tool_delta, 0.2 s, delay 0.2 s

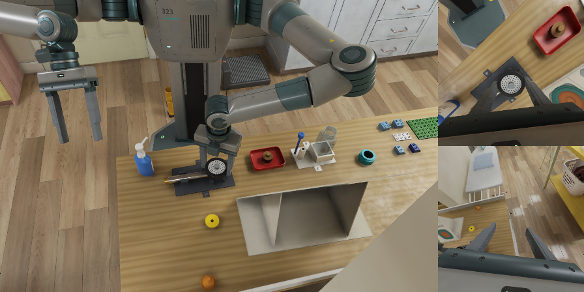R -330 647 510, 13 76 -63, -97 23 8, 84. L 13 880 578, 0 100 1, 94 0 -33, 73. Camera 933, 2 80 60, 100 -2 0

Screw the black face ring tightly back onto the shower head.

R500500500 L499501500499499532490
